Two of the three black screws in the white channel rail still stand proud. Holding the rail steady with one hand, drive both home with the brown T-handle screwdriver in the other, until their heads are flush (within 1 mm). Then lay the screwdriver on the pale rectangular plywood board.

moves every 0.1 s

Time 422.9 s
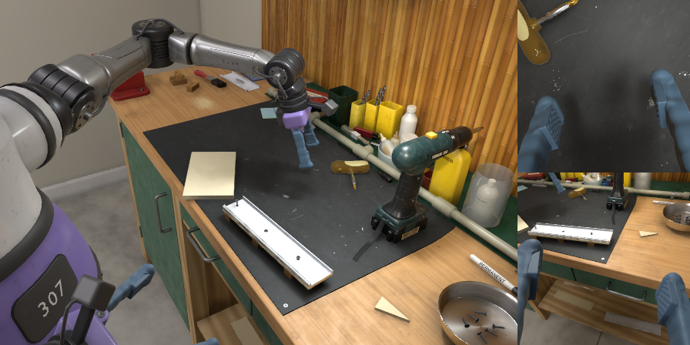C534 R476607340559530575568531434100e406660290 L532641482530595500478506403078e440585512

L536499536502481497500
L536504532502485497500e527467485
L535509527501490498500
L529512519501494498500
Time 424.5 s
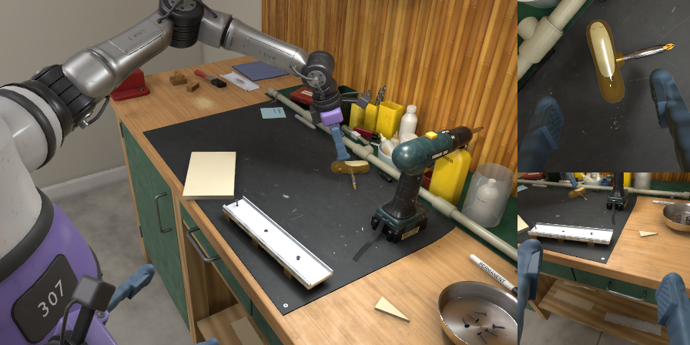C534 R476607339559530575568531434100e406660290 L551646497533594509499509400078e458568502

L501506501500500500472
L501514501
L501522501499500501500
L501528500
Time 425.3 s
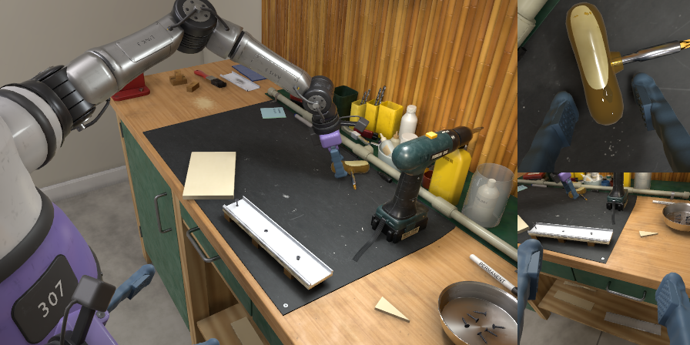C534 R476607339559530575568531434100e406660290 L552662497532594508499508400050e464570497

L500503500e502498498
hold
hold
hold
R500500500500500500460 L500501500500500500460
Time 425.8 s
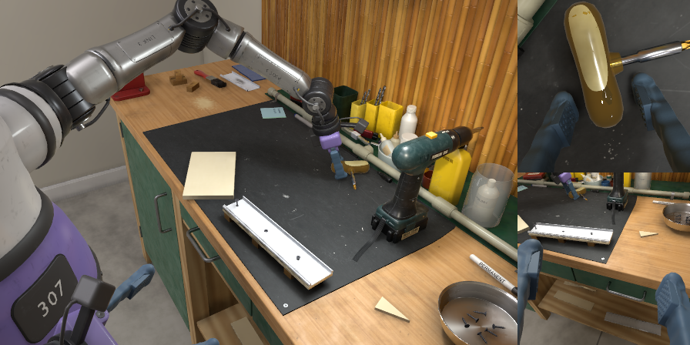C534 R476607339559530575568531434100e406660290 L552662497532594508499508400050e465570497

R500500500500500500460 L500501500500500500460
R500500500500500500460 L500501500500500500460
R500500500500500500464 L500501501500500500460
R500500500 L500500500500500500490
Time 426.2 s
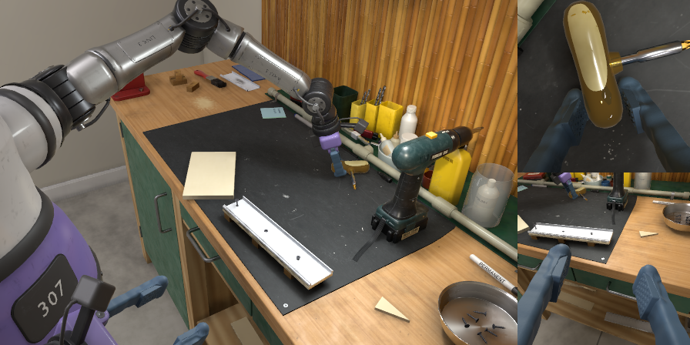C534 R476607339559530575568531434056e406660290 L552662497532594507499508400028e465570497

L500500500501500500490
L500499500501500500490
R501500501500500501500 L500495500
R501499502499500502500 L500489500
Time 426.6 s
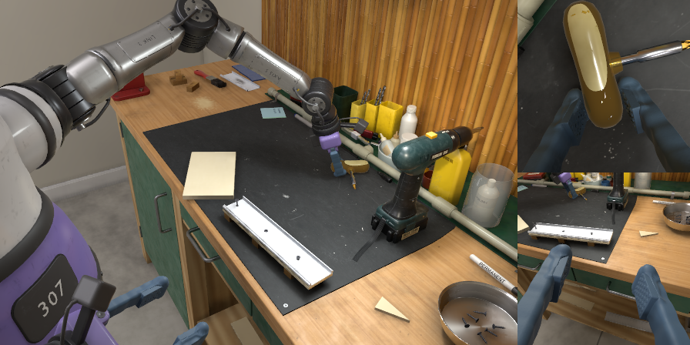C534 R477607340559530575568532434056e406660290 L552662497532594508499509400028e465569497

R502499503499500503500 L499480499
R503499503499501504500 L496471498
R503498504499501505500 L490465495
R504497506498501507500 L484463492
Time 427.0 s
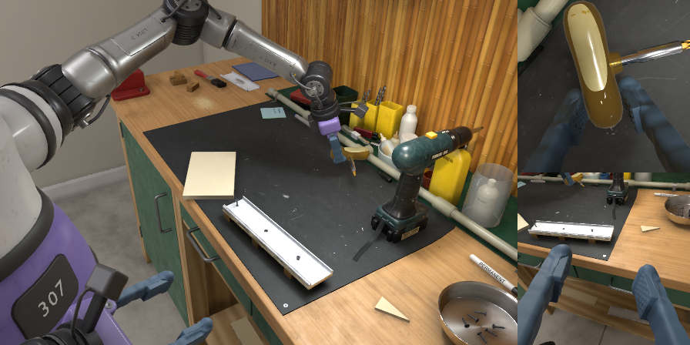C534 R478606341557535574566534433056e411658289 L550650496533594508499509400028e459566500

R506497507498501508500 L479464487499501499500
R506497508498501509500 L477468481499504498500
R506497509497500510500 L479478475498508496500e468524520
R506497509497500509500e524485499 L482487470497511495500e473550519
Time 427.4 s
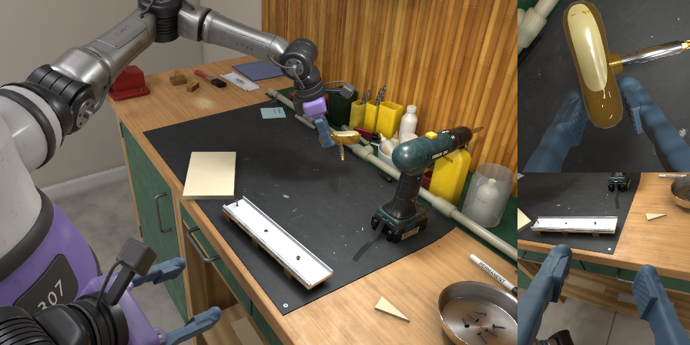C534 R480605345553545572560541431056e421653290 L540636488537593504493507400028e445570509

R507497509498501509500e522483492 L485494462496515493500e478578513
R507496509498501511500e523479488 L486496456496518490500e482583503
R507496509497501511500e523476487 L485498453495519488500e483566497
R507497509497501511500e522475488 L484497451495520488500e484547494
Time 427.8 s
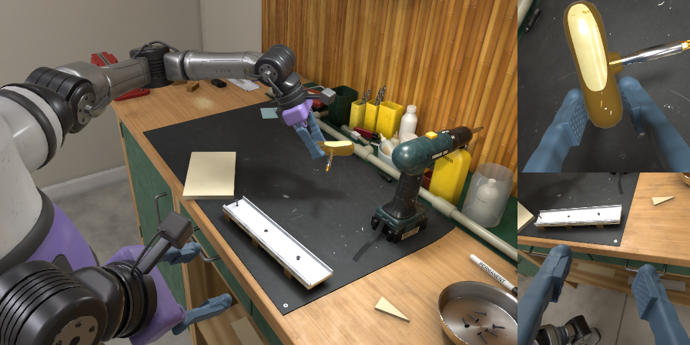C534 R484603349546556569552547428056e432644285 L534634469549586487469504405028e436601512

R507497510497501511500e520476489 L483498451495521488500e485536494
R507498510497501510500e518477491 L484498450494522488500
R507500510498501508500e514480493 L484498449494522487500
R507502510499501507500e511485496 L483498449494521487500
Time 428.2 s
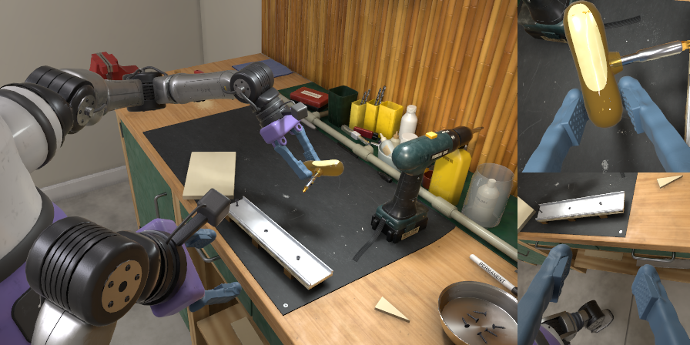C534 R487603353537565566543551425056e439634281 L526633448556574464441506420028e430615509

R506503510499501506500e509489501 L483498449494521488500
R506505511499500505500 L483498449494522488500
R506507511499500504500 L483497450494522488500
R506508511 L482497450494521488500
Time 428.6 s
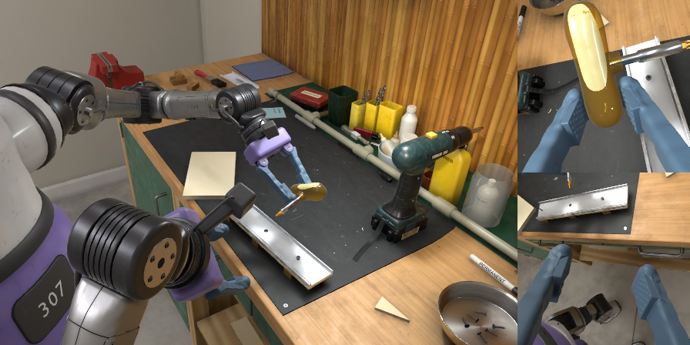C534 R490605358532569565538553424056e443630283 L519632425553560440420513442028e429622506

R505509511500500501500 L482498450495521487500
R505510510 L482498449494522487500
R505509508 L482498450494522488500
R504509507 L482498450494521488500
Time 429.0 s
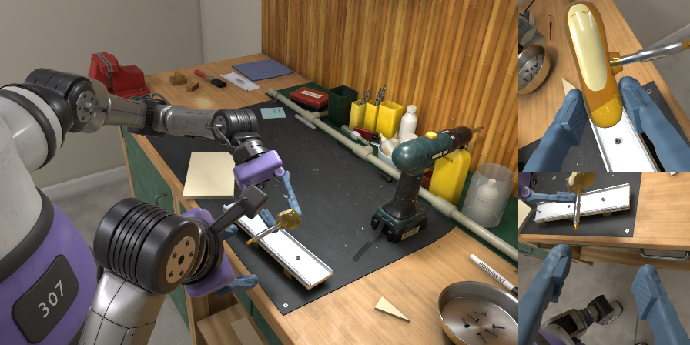C534 R492609362531570565538553424056e443632286 L512631406543547423410525465028e434628501

R502507507 L482498452495521488500
R502506506 L483498455495520489500
R502504504 L486499463496516491500
R501503502 L490500474497511494500
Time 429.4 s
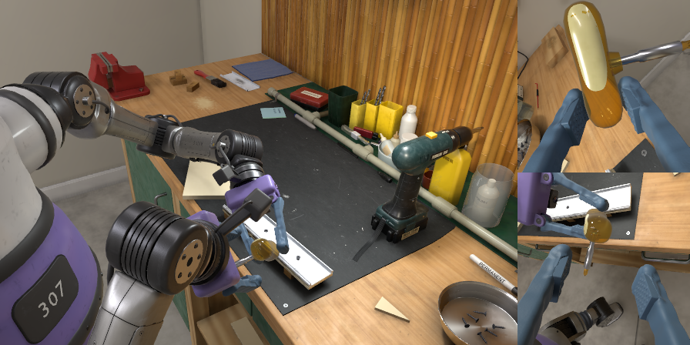C534 R493612365531570565538553424056e442633287 L503630384523534409409541492028e441637492

R501502502 L494500485498507497500
hold
R500500500
L500500500500500500500
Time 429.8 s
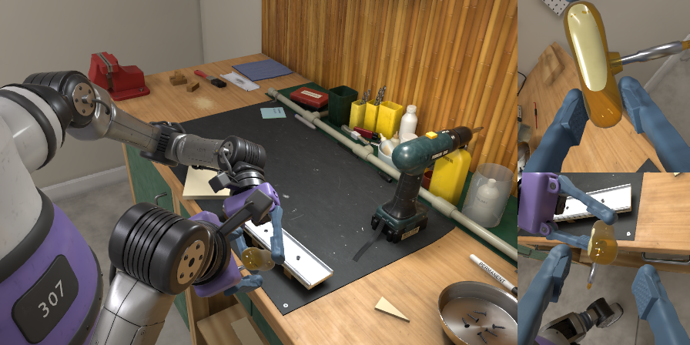C534 R493612365531570565538553424056e442633287 L502630380518532407410543497028e443639489

L500500500
R501501501
R502504504500501500500
R503508508
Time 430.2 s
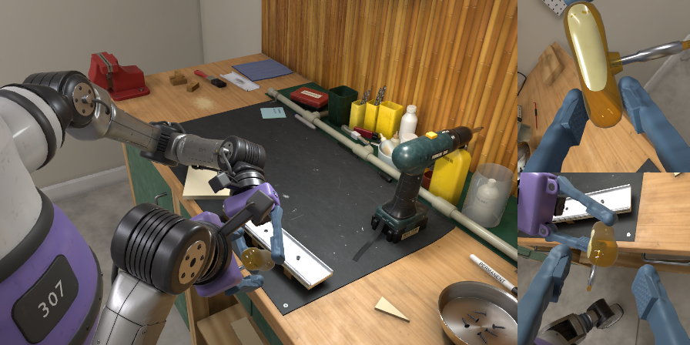C534 R494613366532569565537553424056e442633287 L502630380518532407410543497028e443639489

R506513511501502501500
R507515513
R506513512501501500500
R505510510
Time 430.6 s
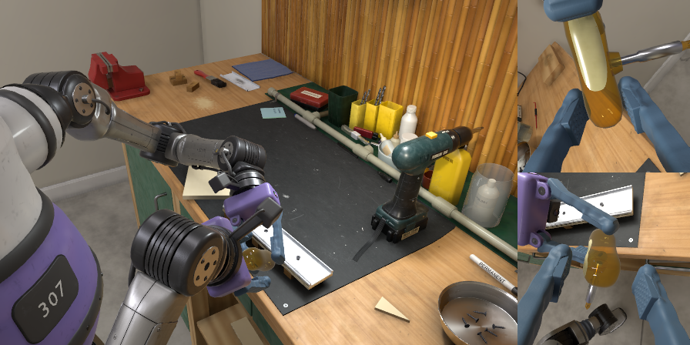C534 R497619372532569565535555424056e441636290 L502630380518532407410543497028e443639489

R503507506500501500500
R502504503
hold
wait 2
R499500500500500500460
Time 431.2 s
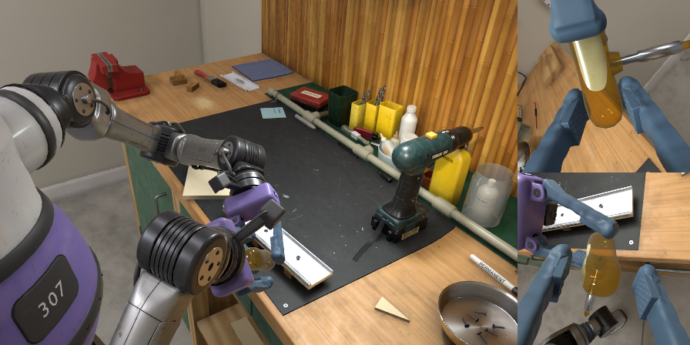C534 R497621373533569564535555424056e441636291 L502630380518532407410543497028e443639489

R500500500500500500460
R500500500500500500460
R500500500500500500460
R500500500500500500490
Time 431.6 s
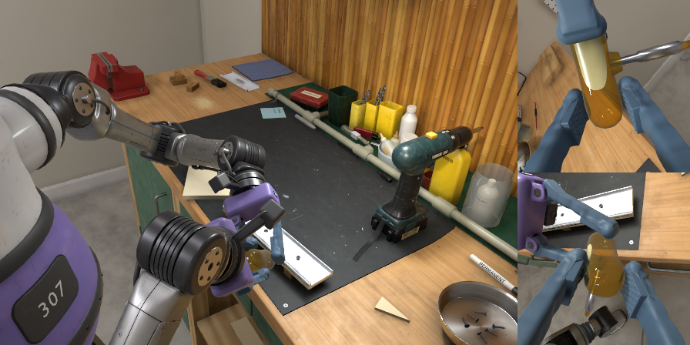C534 R497621373533569564535555424030e441636291 L502630380518532407410543497028e443639489

R500500500500500500490
R500500500500500500490
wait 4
L500500500500500500527
hold
hold
hold
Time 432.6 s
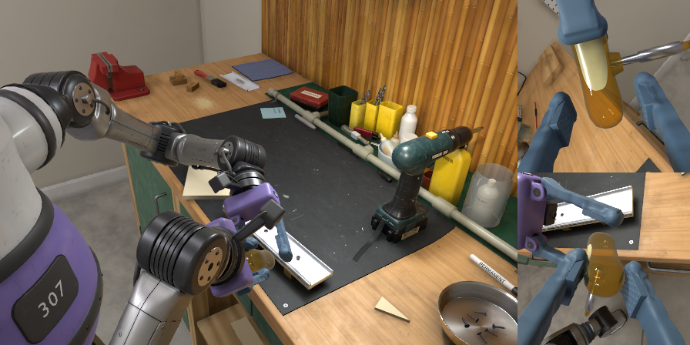C534 R497621373533569564535555424030e441636291 L502630380518532407410543497055e443639489

hold
hold
L499499502
L498498506
L497496512
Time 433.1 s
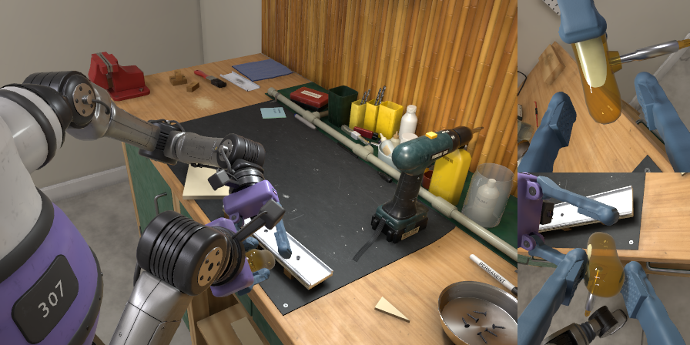C534 R497621373533569564535555424030e441636291 L501629382518532407410543497055e442638490

L496492519
R499499500499499499500 L494487523502501501500
R498497501498497497500 L493480523504503502500
R496493501495493493500 L492473519505505502500
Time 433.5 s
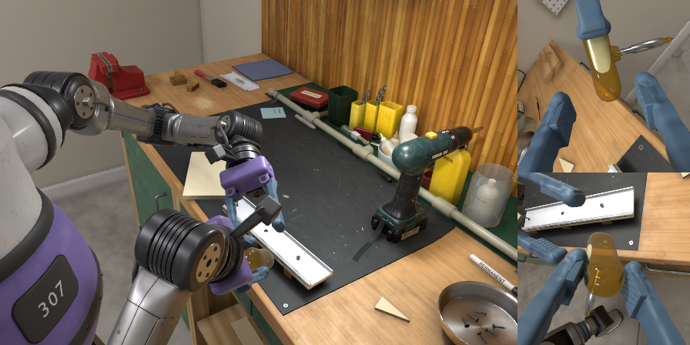C534 R497620373533570564539551424030e442636291 L499622391515536408409542501055e439631497

R494488501492489489500 L491467513507507503500
R492485502490485487500e510485498 L491462508509508504500
R491483503488483485500 L491460506510508505500
R491482503487482484500 L491461505510509505500
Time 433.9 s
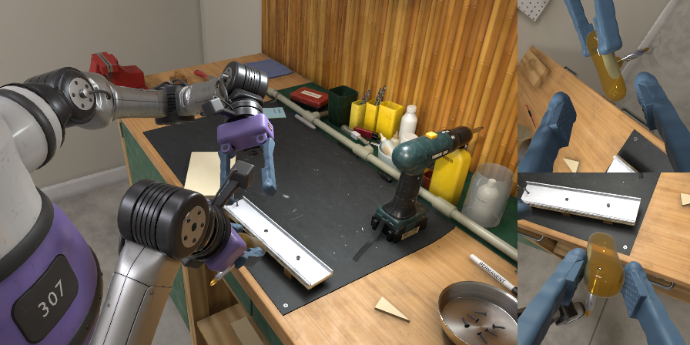C534 R493613374534573559565528429030e446629290 L494606395502549413408534517055e449618500

R491482502487481483500 L491463504510509505500
R490482502488481483500 L491469499509507504500
R490481503488482483500 L492481493507506503500
R490482503488482484500 L494493487504504502500
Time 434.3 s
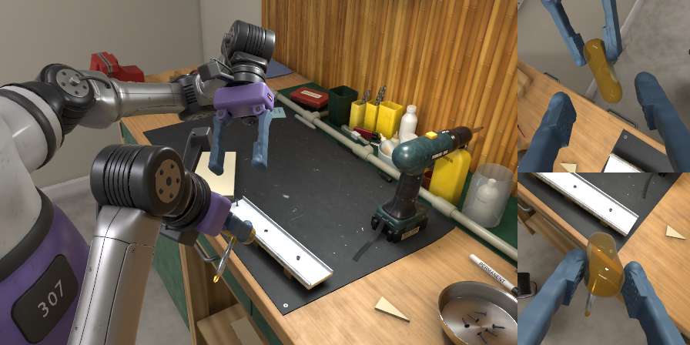C534 R489605376537575555586495449030e451619288 L491595394490559420409526531055e463611494

R492484503488483485500 L496503484502502501500
R493487502490487488500 L497508484
R495490502494491492500 L498508488
R497494501497494495500 L499505493
